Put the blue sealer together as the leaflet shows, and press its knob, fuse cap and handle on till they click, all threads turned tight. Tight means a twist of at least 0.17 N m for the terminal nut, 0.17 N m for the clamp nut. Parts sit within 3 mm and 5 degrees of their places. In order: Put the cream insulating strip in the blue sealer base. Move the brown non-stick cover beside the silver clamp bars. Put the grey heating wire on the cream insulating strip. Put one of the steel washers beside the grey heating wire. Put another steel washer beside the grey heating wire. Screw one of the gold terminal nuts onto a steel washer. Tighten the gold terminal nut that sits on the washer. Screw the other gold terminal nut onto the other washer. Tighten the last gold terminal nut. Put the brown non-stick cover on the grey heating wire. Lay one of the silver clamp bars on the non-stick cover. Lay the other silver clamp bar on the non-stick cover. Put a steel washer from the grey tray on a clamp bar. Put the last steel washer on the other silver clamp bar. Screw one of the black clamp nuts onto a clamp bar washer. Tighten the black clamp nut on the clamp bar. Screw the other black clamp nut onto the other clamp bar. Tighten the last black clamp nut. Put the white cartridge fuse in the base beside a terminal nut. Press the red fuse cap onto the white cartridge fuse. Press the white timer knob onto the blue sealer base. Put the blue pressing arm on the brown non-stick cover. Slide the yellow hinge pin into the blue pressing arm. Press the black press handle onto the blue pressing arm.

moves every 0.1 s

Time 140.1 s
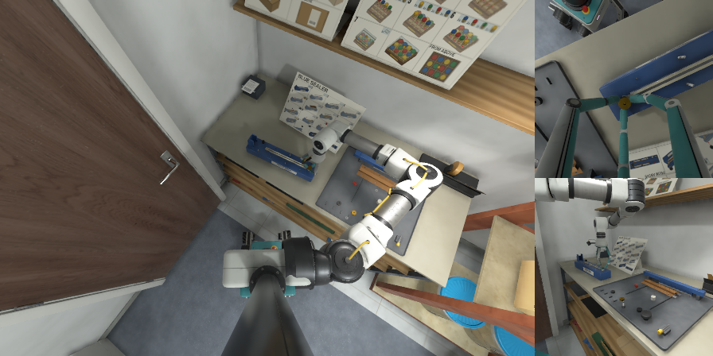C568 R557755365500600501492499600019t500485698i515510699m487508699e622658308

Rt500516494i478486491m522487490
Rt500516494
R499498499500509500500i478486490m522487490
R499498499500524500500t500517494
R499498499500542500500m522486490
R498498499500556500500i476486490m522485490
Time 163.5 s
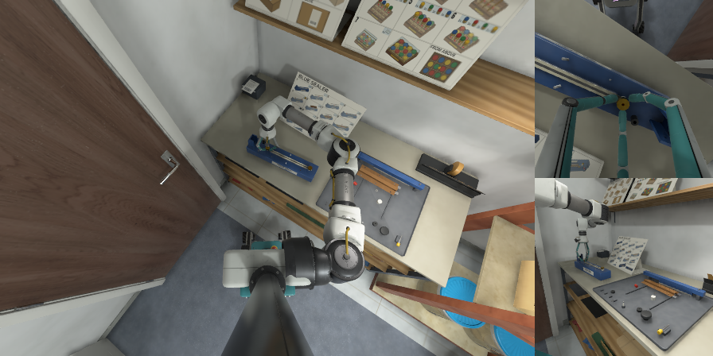C569 R499755396499600500416499554026t500480699i516508699m482508698e569670340

hold
hold
hold
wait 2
R499499499500484500500
R499499499500466500500
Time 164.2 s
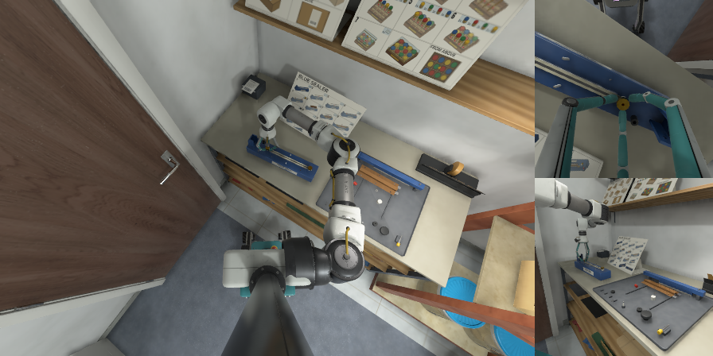C569 R499755396499600500414499550026t500480699i516508699m482508698e569670340

R500498499500447500500
R500498499500437500500t500499500i502502500m500502501
R500498499500431500500i503503500m499503501
R499499499500429500500
R499499499500429500500t500499501
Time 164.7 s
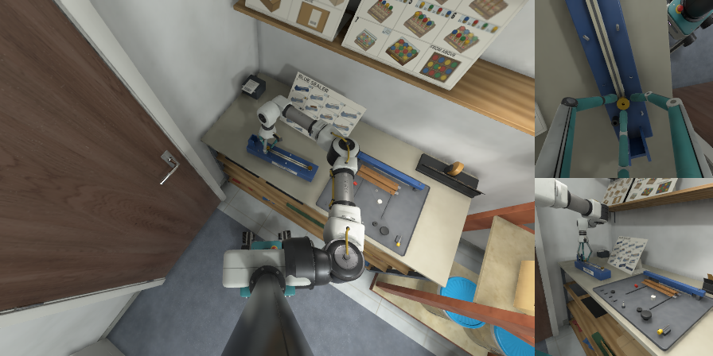C569 R499755396499600498407499463030t500479699i519510699m481510699e568669341

R499499499501429500500
R499499499501429500500i500500501
R499499499501428500500
R499498499500428499500m500501501
R499498499500428499500
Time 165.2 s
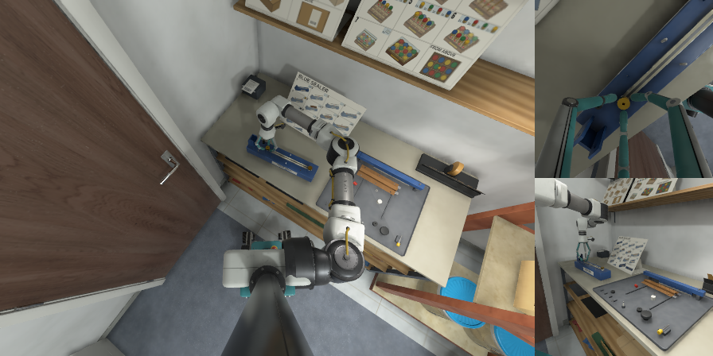C569 R500755396501600499487499401031t500478700i519511700m481511699e568668341

R499498499500428500500
R499499498500428500500
R500499498500429500500
R499499498500429500500
R499499499500429500500
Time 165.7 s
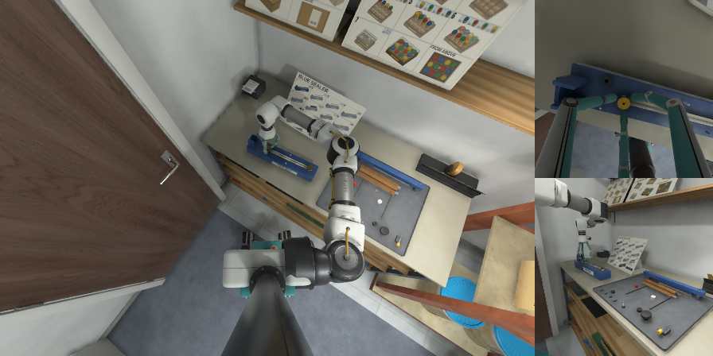C569 R500755396501600500581499441031t500478700i519511700m481511700e568667341

R499499499500428500500
R499499499500428500500
R499499499500428500500
R499499499500428500500
R500499499500428500500
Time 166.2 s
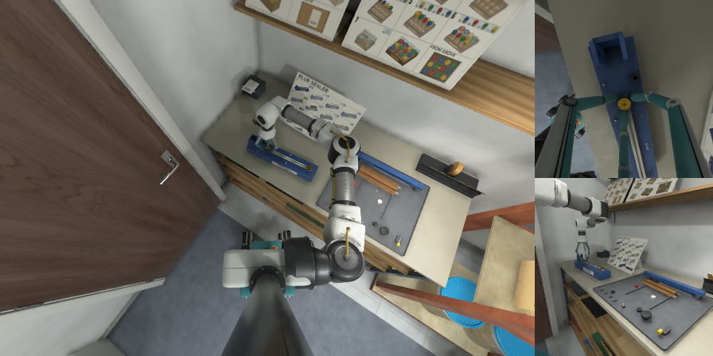C569 R499755396501600501595499532031t500478700i519511700m481511700e568667341

R500499499500429500500
R500499499500429500500
R500499499500429500500
R499498499500429500500
R499498499500435500500
